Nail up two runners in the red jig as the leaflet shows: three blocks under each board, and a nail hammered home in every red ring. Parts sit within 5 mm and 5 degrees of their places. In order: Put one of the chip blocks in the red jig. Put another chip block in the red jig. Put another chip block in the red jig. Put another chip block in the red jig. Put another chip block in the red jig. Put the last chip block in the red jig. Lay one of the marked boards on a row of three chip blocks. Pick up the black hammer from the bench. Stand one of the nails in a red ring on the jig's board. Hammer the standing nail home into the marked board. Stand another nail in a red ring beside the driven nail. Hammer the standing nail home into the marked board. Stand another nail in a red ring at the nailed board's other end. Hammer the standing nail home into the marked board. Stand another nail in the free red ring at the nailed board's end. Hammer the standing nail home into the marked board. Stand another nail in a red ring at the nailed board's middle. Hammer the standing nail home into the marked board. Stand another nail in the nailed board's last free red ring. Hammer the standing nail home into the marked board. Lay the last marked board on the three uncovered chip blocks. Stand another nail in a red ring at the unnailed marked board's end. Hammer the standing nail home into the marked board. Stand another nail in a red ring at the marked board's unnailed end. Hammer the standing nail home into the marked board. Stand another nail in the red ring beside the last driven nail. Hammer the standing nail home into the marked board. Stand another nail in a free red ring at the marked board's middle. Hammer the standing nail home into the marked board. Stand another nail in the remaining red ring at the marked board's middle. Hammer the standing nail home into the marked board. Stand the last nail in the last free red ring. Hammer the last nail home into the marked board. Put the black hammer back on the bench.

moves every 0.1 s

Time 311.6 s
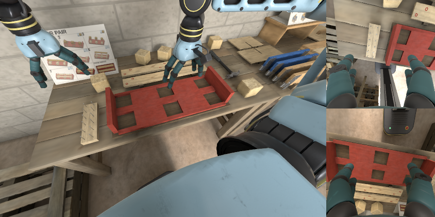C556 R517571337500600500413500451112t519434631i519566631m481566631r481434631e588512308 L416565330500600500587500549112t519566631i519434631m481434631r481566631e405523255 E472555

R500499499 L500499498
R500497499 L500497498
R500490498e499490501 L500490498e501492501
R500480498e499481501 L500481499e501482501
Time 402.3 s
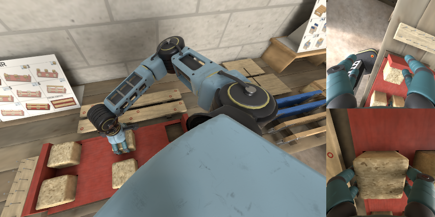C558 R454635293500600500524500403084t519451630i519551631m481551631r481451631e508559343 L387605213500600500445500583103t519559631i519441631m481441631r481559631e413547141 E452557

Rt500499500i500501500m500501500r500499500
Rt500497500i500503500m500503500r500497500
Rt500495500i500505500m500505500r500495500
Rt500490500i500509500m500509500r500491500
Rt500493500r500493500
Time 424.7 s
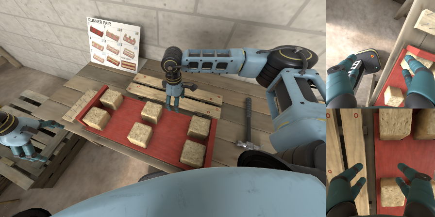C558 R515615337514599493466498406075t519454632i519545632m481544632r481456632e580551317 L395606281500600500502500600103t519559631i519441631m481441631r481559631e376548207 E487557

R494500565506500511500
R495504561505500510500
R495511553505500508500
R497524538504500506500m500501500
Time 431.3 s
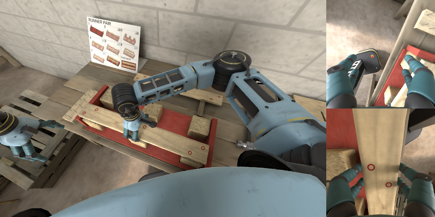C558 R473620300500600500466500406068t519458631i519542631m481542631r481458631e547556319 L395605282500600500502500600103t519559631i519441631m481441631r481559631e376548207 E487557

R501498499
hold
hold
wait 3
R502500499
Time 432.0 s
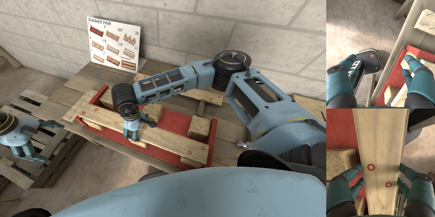C558 R473620300500600500466500406068t519458631i519542631m481542631r481458631e547556319 L395605281500600500502500600103t519559631i519441631m481441631r481559631e376548207 E487557

R502501499
R503503500499500499500
R504504500
R505505500499500498500
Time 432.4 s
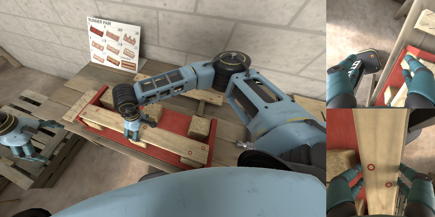C558 R474621300500600499466499406068t519458631i519542631m481542631r481458631e547557319 L395605281500600500502500600103t519559631i519441631m481441631r481559631e376548207 E487557

R504506500
R502504500
R499501501500500499500
R498499501
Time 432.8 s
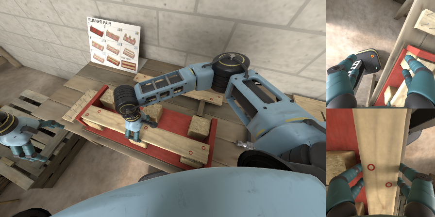C558 R474623301502600499466499406068t519458631i519542631m481542631r481458631e547558319 L395605281500600500502500600103t519559631i519441631m481441631r481559631e376548207 E487557

R497499501
R498501500500500501500
R500502499
R502504499501500502500
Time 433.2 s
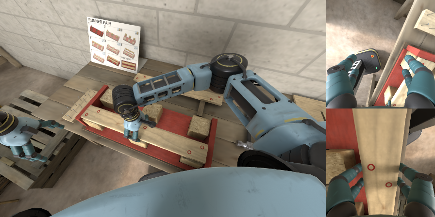C558 R473624301502600498466499406068t519458631i519542631m481542631r481458631e546558319 L395606281500600500502500600103t519559631i519441631m481441631r481559631e376548207 E487557

R502504499501500502500
R501504499501500502500
R501504499501500502500
hold
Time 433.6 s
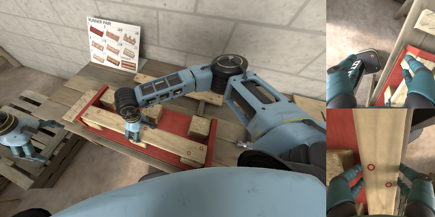C558 R473625301500600499466499406068t519458631i519542631m481542631r481458631e547559319 L395605281500600500502500600103t519559631i519441631m481441631r481559631e376548207 E487557

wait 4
R502502499t500521498i500466493m500466493r500534493
Rt500507500i500488500m500488500r500512500
Rt500499500i500501500m500501500r500499500
Rt500497500i500503500m500503500r500497500
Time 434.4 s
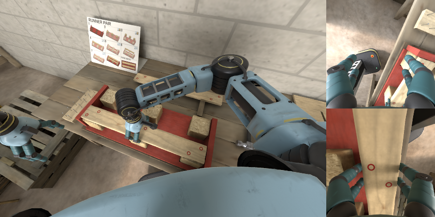C558 R473626301499600500466500406070t519457631i519543631m481543631r481457631e547559319 L395606282500600500502500600103t519559631i519441631m481441631r481559631e376548208 E487557

Rt500495500i500505500m500505500r500495500
Rt500492500i500508500m500508500r500492500
Rt500492500i500508500m500508500r500492500
Rt500496500i500508500m500507500
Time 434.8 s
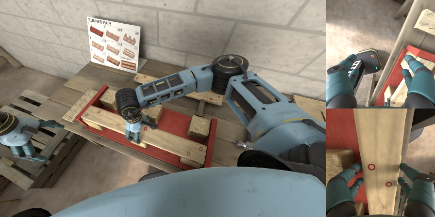C558 R473626301499600500466499406085t519449631i519550631m481550631r481449631e547559319 L395606282500600500502500600103t519559631i519441631m481441631r481559631e376548207 E487557

R501499499t499500500i500505500m500505500r500499500
R501488499i500502500m500501500r500501500
R501476499t500502500i500498500m500498500r500502500
R502467500i500497500m500497500
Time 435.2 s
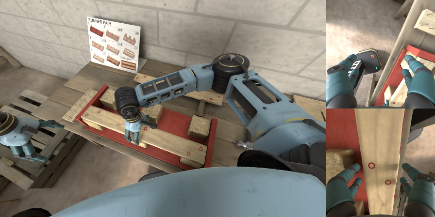C558 R473623301499600500466500406089t518449631i519553631m481553631r481448631e548558319 L395605282500600500502500600103t519559631i519441631m481441631r481559631e376548207 E487557

R502467500
R501477500
R501489499
R501497499
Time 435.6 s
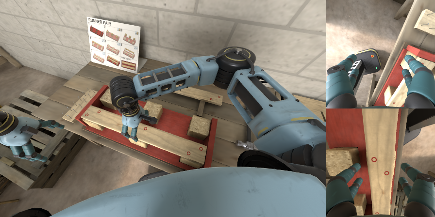C558 R473614301499600500466500406086t519449631i519551631m481551631r481449631e548554320 L395605282500600500502500600103t519559631i519441631m481441631r481559631e376548207 E487557

hold
hold
E507496
E526486
E547475
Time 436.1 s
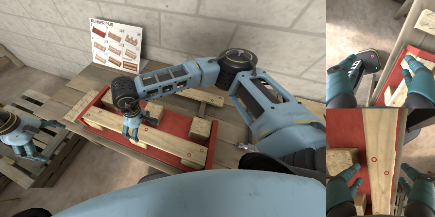C557 R475614302499600500464500407085t519449631i519551631m481551631r481449631e550554318 L397606284500600500505500600103t519559631i519441631m481441631r481559631e376548211 E488556

E556471
E544478
hold
hold
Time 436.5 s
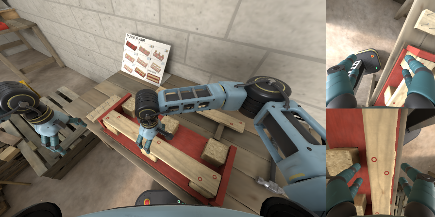C551 R489616304499600500446500416085t519449631i519551631m481551631r481449631e566556306 L409608302500600500524500597103t519559631i519441631m481441631r481559631e374550234 E499551

hold
hold
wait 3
B500500496
B500499489
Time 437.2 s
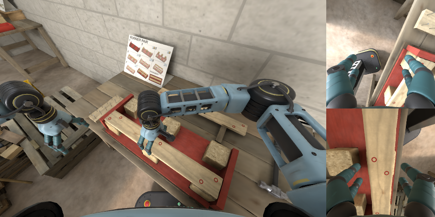C551 R490616304499600500445500416085t519449631i519551631m481551631r481449631e567556305 L409608303500600500525500597103t519559631i519441631m481441631r481559631e374550235 E500550

B501498480
B501498472
B501498463
B502497455
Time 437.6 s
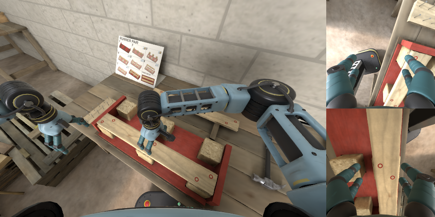C551 R490616304499600500445500416085t519449631i519551631m481551631r481449631e567556305 L410608303500600500525500597103t519559631i519441631m481441631r481559631e374550235 E500550

B502496447
B502495441
B502495434
B503494429
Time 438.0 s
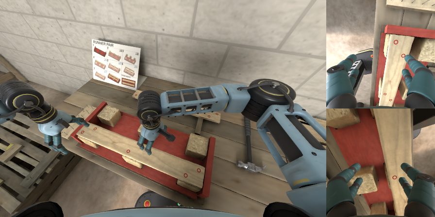C551 R490616304499600500445500416085t519449631i519551631m481551631r481449631e567556305 L410608303500600500525500597103t519559631i519441631m481441631r481559631e374550235 E500550

B503494424
B503494421
B502494417
B502493415
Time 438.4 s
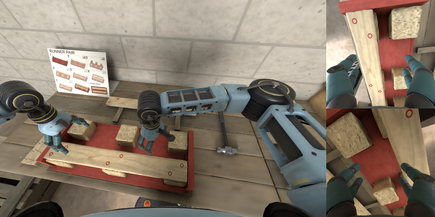C551 R490616304499600500445500416085t519449631i519551631m481551631r481449631e567556305 L410608303500600500525500597103t519559631i519441631m481441631r481559631e374550235 E500550

B503493414
B503494415
B503494415
B502494417
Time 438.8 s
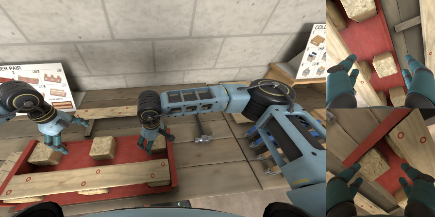C551 R490616304499600500445499416085t519449631i519551631m481551631r481449631e567556305 L409608303500600500525500597103t519559631i519441631m481441631r481559631e374550235 E500550

B503494419
B503494423
B503494427
B502494433
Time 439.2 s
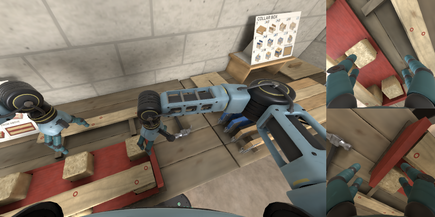C551 R490616304499600500445500416085t519449631i519551631m481551631r481449631e567556305 L409608303500600500525500597103t519559631i519441631m481441631r481559631e374550235 E500550

B502495439
B501496445
B501497452
B501497460
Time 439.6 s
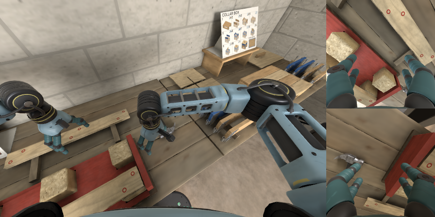C551 R490616304499600500445500416085t519449631i519551631m481551631r481449631e567556305 L409608303500600500525500597103t519559631i519441631m481441631r481559631e374550235 E500550

B502498469
B501498477
B501499486
hold
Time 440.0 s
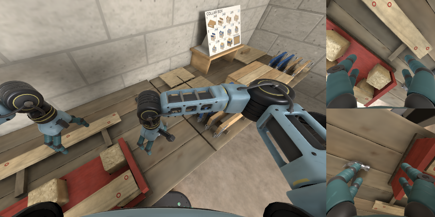C551 R490616304499600500445499416085t519449631i519551631m481551631r481449631e567556305 L409608303500600500525500597103t519559631i519441631m481441631r481559631e374550235 E500550

hold
Rt500499500m500501500r500499500 L502499500t500499500 B500500500
R503499498499498501500t500487500i500512500m500512500r500487500 L508500503500502500500t500488500i500511500m500511500r500489500
R505498498497495503500t500486501i500515500m500515500r500485500 L517500509500504500500
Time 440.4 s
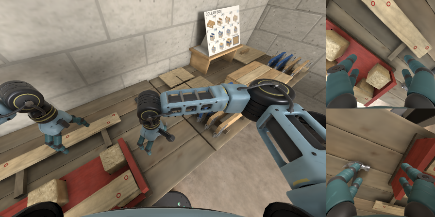C551 R490616304499600500446499416092t519446631i519554631m481554631r481446631e567556305 L410608303500600500526500597097t519556631i519443631m481443631r481557632e374550236 E500550

R508496496493490506500t500488500 L531501517500508500500t500489500i500511500m500511500r500489500
R510494495491486508500 L543502525500511500500t500489500i500511500m500511500r500489500
R512494494489484509500 L551503530500514500500t500495500i500511500m500511500r500489500
R513494493489483510500 L554503531501514500500t500496500i500509500m500509500
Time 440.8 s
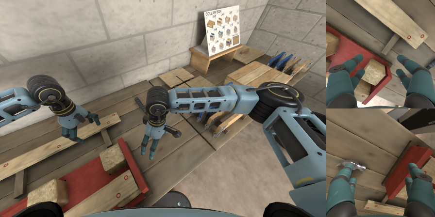C551 R493615302492599490459487410112t519434631i519566631m481566631r481434631e574558304 L423609311500600499537501593069t519542631i519457632m481457632r481543632e376553251 E500550

R513494493489483510500 L555503531501514500500t500496500i500504500m500504500r500496500
R512494493489483510500 L555502531501514500500t500497500i500503500m500503500r500497500
R511493494490484511500 L555502531501515500500t500488499i500516498m500516498r500484498e533505555
R512494495490484512500 L555503531501515500500t500496499i500507499m500507499r500493499e538504552
